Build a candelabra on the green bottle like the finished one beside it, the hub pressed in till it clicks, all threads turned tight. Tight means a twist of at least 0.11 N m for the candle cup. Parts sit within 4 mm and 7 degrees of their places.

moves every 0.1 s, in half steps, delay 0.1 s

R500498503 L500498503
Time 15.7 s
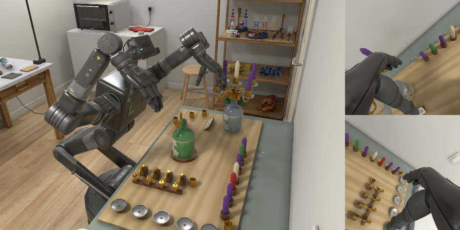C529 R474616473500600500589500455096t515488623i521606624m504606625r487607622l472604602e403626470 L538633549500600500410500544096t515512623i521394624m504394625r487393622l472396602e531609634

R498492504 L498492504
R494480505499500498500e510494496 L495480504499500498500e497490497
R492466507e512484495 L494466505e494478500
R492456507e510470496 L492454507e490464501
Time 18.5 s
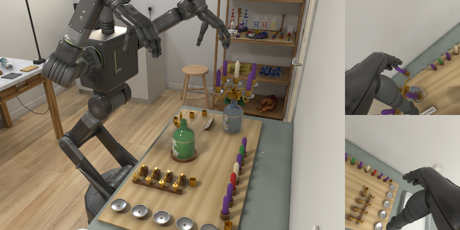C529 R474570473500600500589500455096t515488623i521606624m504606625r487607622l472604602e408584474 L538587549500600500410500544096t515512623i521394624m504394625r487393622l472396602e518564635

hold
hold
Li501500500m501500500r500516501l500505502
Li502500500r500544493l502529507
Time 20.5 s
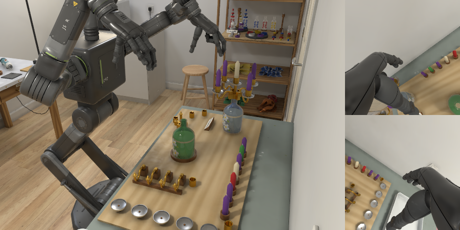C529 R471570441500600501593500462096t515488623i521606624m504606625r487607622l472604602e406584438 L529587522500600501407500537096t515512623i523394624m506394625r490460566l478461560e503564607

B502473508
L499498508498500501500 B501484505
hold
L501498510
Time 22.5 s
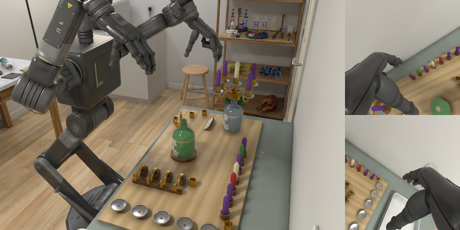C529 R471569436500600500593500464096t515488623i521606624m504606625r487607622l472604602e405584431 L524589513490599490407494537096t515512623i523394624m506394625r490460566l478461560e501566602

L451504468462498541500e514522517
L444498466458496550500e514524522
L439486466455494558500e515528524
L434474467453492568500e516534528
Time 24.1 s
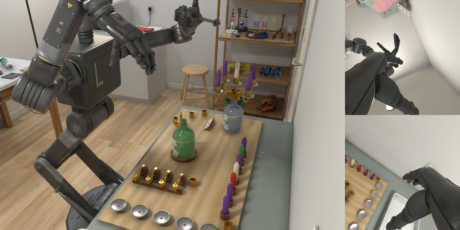C529 R471569436500600500593500464096t515488623i521606624m504606625r487607622l472604602e405584431 L521540515520422441544454577096t515512623i523394624m506394625r490460566l478461560e509596633

L597514572478492628500
L587536567482492622500e489520542
L574558563485492619500
L557582559490492617500
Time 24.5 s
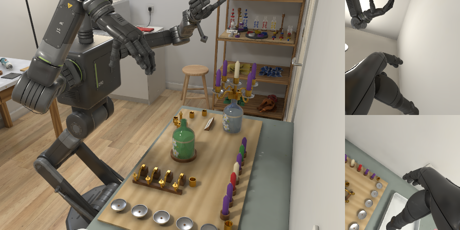C529 R471569436500600500593500464096t515488623i521606624m504606625r487607622l472604602e406584431 L541548528578459453556511582096t515512623i523394624m506394625r490460566l478461560e506600642

L539594557492490613500e483510544
L519608555497488609500e483512539
L501616552503488604500e483514539
L481618551507488600500e483510536
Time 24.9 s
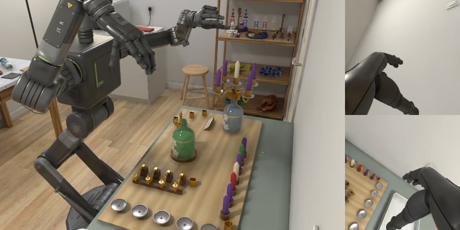C529 R471569436501600500593500464096t515488623i521606624m504606625r487607622l472604602e405584431 L547571539588523459527546584096t515512623i523394624m506394625r490460566l478461560e503602650

L464618553510488594500
L448612553512486587500
L439606555517486581500
L431594555519488574500
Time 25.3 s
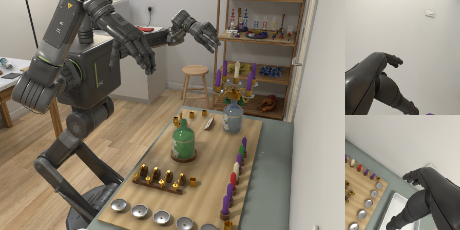C529 R471569436500600500593500464096t515488623i521606624m504606625r487607622l472604602e405584431 L537596550562573470490545589096t515512623i523394624m506394625r490460566l478461560e499603657

L428582555521488567500e486504523
L428570552520488560500e489510518
L430560550521490551500
L434550546521492545500
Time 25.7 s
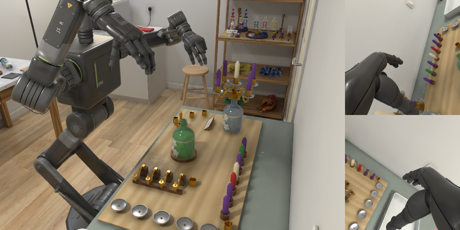C529 R471569436500600500593500464096t515488623i521606624m504606625r487607622l472604602e405584431 L521612561528595485468524592096t515512623i523394624m506394625r490460566l478461560e496605661

L440540544519494540500
L448530537515494532500
L458522531514496525500
L469516525511498519500
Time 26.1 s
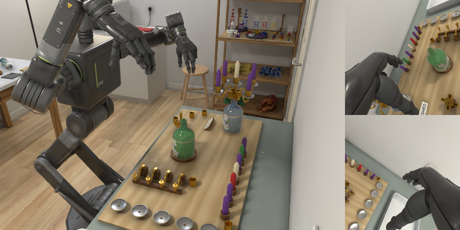C529 R471569436500600500593500464096t515488623i521606624m504606625r487607622l472604602e405584431 L511619568507600495461507592096t515512623i523394624m506394625r490460566l478461560e494605664

L479510516508498512500
L489504509
L497500503501500502500
hold
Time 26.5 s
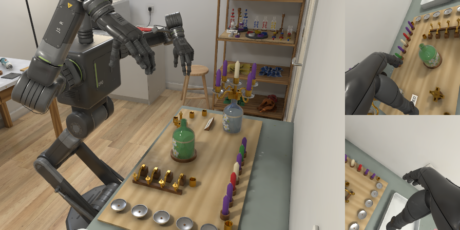C529 R470569436500600500593500464096t515488623i521606624m504606625r487607622l472604602e405584431 L507621571500600500460500591096t515512623i523394624m506394625r490460566l478461560e493605665

L500498500
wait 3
L498498501
L498496501
hold
hold
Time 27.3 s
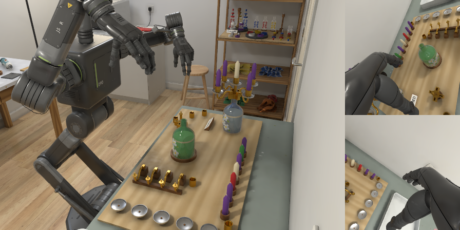C529 R470569436500600500593500464096t515488623i521606624m504606625r487607622l472604602e405584431 L507621571500600500460500592096t515512623i523394624m506394625r490460566l478461560e493604664

hold
L498520504t500495501i500508501m500505500
L498546504t500490501i500514501m500511500
L498584507t500489501i501514501m500512500
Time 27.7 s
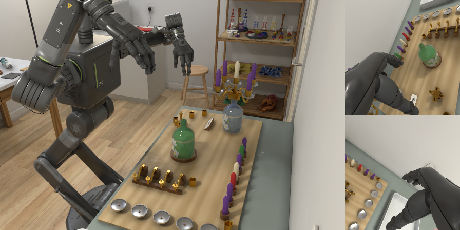C529 R470569436500600500593500464096t515488623i521606624m504606625r487607622l472604602e405584431 L507625571500600500460500592091t515507624i523403626m506399625r490460566l478461560e492606666

L497612508500502500500t500487500i501511500m500512500
L497634505t500488500i500510500m500512500
L497640500500502500500t500489500i500504500m500511500
L499642496t500494500i500504500m500505500
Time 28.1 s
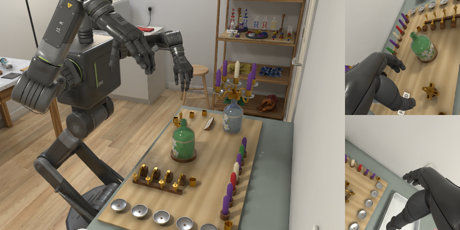C529 R470569436500600500593500464096t515488623i521606624m504606625r487607622l472604602e405584431 L507646572500600500461500592064t515493624i524415626m506413625r490460566l478461560e488612670

L499640493t500494500i500503500m500502500
L499626496499498498500t501478497i499512499m500509498r500500497l501499498
L499608498499496498500t500495500i500503500m500504500r500500499l501500500
L500574500t500505500i500497500m500499500
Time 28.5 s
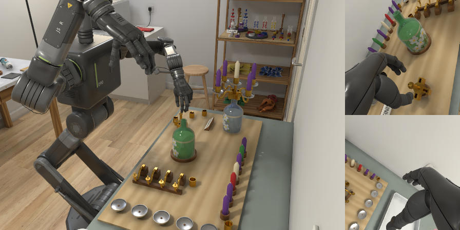C529 R471569436500600500593500464096t515488623i521606624m504606625r487607622l472604602e405584431 L506675571500600500460500592039t516477623i523424625m506422624r490460565l479461559e485623671

L500546500t499512501r500500501l500500501
L500526500r500500501
L498518501
L500510500
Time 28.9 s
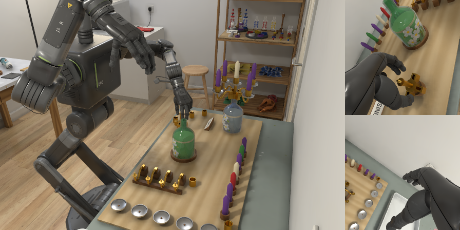C529 R470569436500600500593500464096t515488623i521606624m504606625r487607622l472604602e405584431 L506682571500600500459500591055t515488624i524418625m506418625r490460566l479461560e485626670

hold
hold
hold
L500510500t500494500i500505500m500505500
L500524500
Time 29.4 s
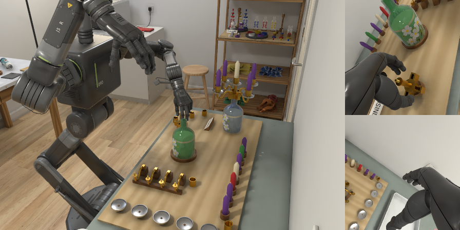C529 R470569436500600500593500464096t515488623i521606624m504606625r487607622l472604602e405584431 L506683570500600500459500591055t515488624i524418625m506418625r490460566l479461560e485627670

L501532502t500494500i500505500e502506496
L500532503t500496500i500505500m500504500
L501524502t500496500i500505500m500504500
L498516501i500505500m500504500
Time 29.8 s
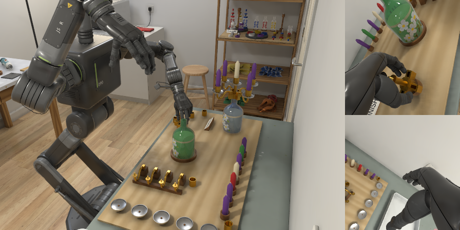C529 R470569436500600500593500464096t515488623i521606624m504606625r487607622l472604602e405584431 L507690570500600500459500591041t515481624i523425625m506425625r490460566l479461560e485628669

Lt500496500i500499500m500504500
Lt500496500i500498500m500504500
Lt500496500m500499500
Lt500494499i500504499m500503499
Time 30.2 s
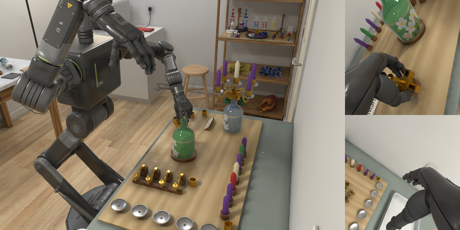C529 R470569436500600500593500464096t515488623i521606624m504606625r487607622l472604602e405584431 L507691570500600500459500591036t515478624i523425626m506428625r490460566l479461560e485629669

Lt501483495i499511498m500509497r500500497l500500498
Lt502476493i499514497m500513496l501500497
Lt503473491i499515497m499514496r500500497
L500496500t503469488i499516496m499515494r500500497l501499497
L500488500r500500497
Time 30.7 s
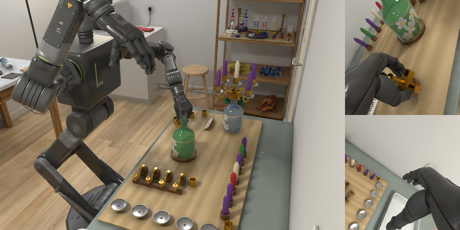C529 R471569436500600500593500464096t515488623i521606624m504606625r487607622l472604602e405584431 L507691571500600500459500591031t515475624i523429625m507429625r490460563l479461557e484629669

L500474500t503468488i499517496m499516494r500500497l500500498
L500460500r500500497l500500498
L500448497
L502434477t505464485i499519495m498519493r500499497l500499498
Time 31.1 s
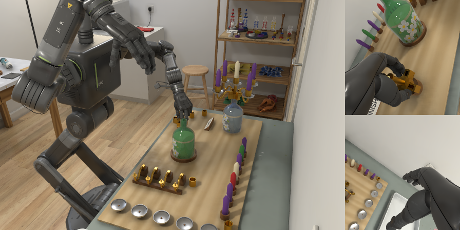C529 R471569436500600500593500464096t515488623i521606624m504606625r487607622l472604602e405584431 L507686570500600500459500591030t515474624i523429625m507429624r490460559l479460554e485627670

L501424452t506460482i498521494m498521492l500499498
L502416424t506456478i498524492m498523490
L504410407r499499499l500499499
L506406400l500499499e573486394
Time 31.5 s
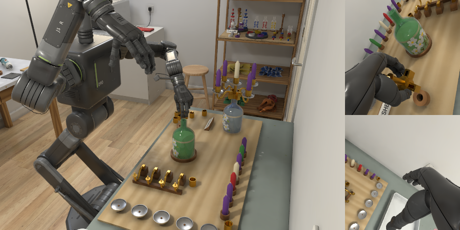C529 R470569436500600500593500464096t515488623i521606624m504606625r487607622l472604602e405584431 L507671560500600500459500591030t515474624i523429625m507430625r490459557l478459552e495627658

L504402398r500498499
L503402402
L503404402
L501420401
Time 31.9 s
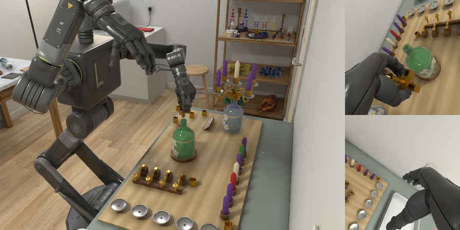C529 R471569435500600500593500464096t515488623i521606624m504606625r487607622l472604602e405584431 L508655542500600500459500591030t515474624i523429625m507430625r490457556l478458551e505623641

L498444401
L496476419
L495496443
L496502471
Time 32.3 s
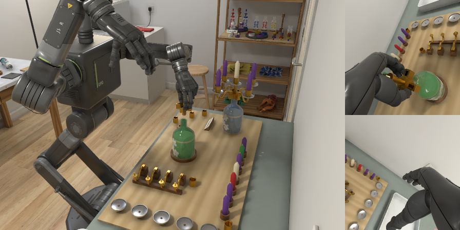C529 R471570435500600500593500464096t515488623i521606624m504606625r487607622l472604602e405584431 L508644521500600501459499591029t515474624i523429625m507430625r490457556l478458551e511618617

hold
hold
hold
hold
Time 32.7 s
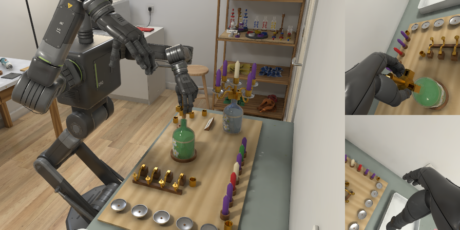C529 R471569436500600500593500464096t515488623i521606624m504606625r487607622l472604602e406584431 L508644519500600500459500591029t515474624i523429625m507430625r490457556l478458551e511618616

hold
hold
L498500504
L497504505499498498500
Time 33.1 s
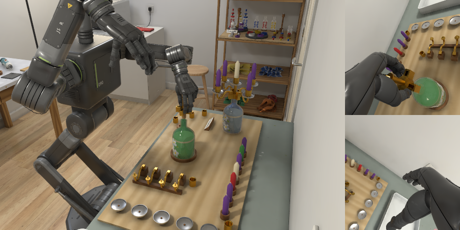C529 R471569435500600500593500464096t515488623i521606624m504606625r487607622l472604602e405584431 L508644518500600500459500591029t515474624i523429625m507430625r490457556l478458551e511618616

L497506505497498500500
L497504505497498500500
L497504505
L497504503
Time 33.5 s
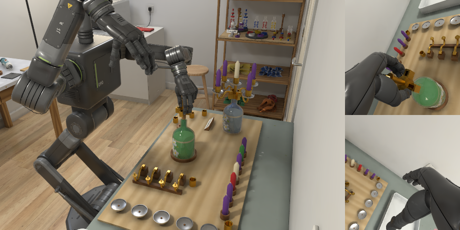C529 R471569435500600500593500464096t515488623i521606624m504606625r487607622l472604602e405584431 L508646519500600499458501591029t515474624i523429625m507430625r490457556l478458551e511619617

L498506501
L498506501
L500508503e500498503
L498508504
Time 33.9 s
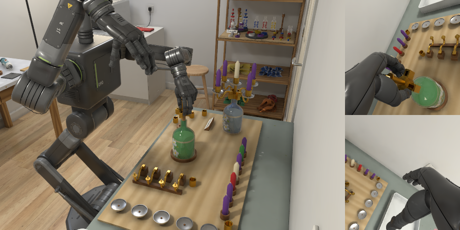C529 R471569435500600500593500464096t515488623i521606624m504606625r487607622l472604602e405584431 L508648519500600499458501591029t515474624i523429625m507430625r490457556l478458551e511620617

L500508503
L500508503
L500508503
L498508504
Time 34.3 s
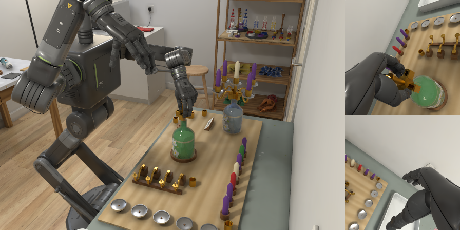C529 R471569435500600500593500464096t515488623i521606624m504606625r487607622l472604602e405584431 L508650519500600499458501591029t515474624i523429625m507430625r490457556l478458551e510621618

L497508503
L497508503
hold
L500500503
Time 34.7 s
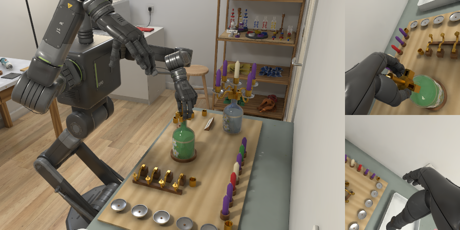C529 R471569435500600500593500464096t515488623i521606624m504606625r487607622l472604602e405584431 L508652519500600499458501591029t515474624i523429625m507430625r490457556l478458551e510622618

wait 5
L498496504
hold
hold
hold
L498502504
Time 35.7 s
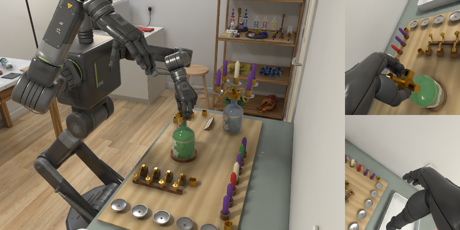C529 R471569435500600500593500464096t515488623i521606624m504606625r487607622l472604602e405584431 L508652519500600499458501591029t515474624i523429625m507430625r490457556l478458551e510622618

L498508504
L498514504
L497514503499500498500
L497518503
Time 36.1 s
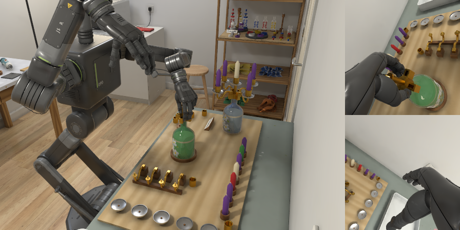C529 R470569436501600500593500464096t515488623i521606624m504606625r487607622l472604602e405584431 L508653519501600498458503591029t515474624i523429625m507430625r490457556l478458551e510623619

L498524504
L500528503
L500530503
L498530504
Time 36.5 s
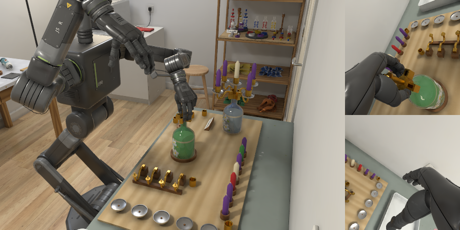C529 R470569436501600500593500464096t515488623i521606624m504606625r487607622l472604602e405584431 L508654519502600497458504591029t515474623i522429625m507430624r490457556l478458551e510624619

hold
Lm498522491
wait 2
L498520504
L500510503
L500504503
L500498503
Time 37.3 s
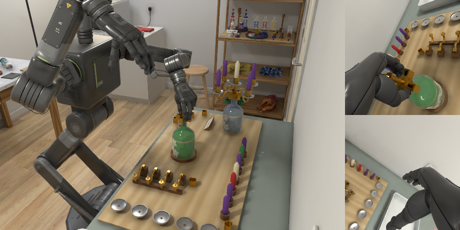C529 R470569436501600500593500464096t515488623i521606624m504606625r487607622l472604602e405584431 L508654519502600497458503591029t515474623i522429625m507430625r490457556l478458551e510624619

L500494503
L500492503
hold
hold
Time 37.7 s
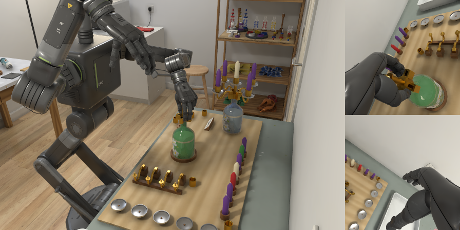C529 R471569435500600500593500464096t515488623i521606624m504606625r487607622l472604602e405584431 L508654519501600498458502591029t515474624i522429625m507430625r490457556l478458551e510623619

R505520512t500505501i500495501m500494500r500495500l500496502e483504496 L500494503t503476492i499512497m499511496
R513548521t500511501i500489501m500489500r500489500l500492504e465514490 L500496503t500499500i500501500m500501500
R525588531t500511501i500488501m500488500r500488500e458532486 Lt500501500i500499500m500499500
R535618541t500513500i500488500m500488500r500488500l500495502e467542486 L498496501t500501500i500498500m500499500
